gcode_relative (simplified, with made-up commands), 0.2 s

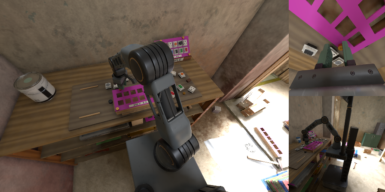R 517 140 105, 0 1 -100, -82 57 1, 28. Base. Camera 9 146 677, 55 -17 -82, -30 -96 0

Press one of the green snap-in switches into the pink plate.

G91 G1 X-6.9 Y-33.8 Z0.2 A0.0 B0.0 C19.5 S50.6
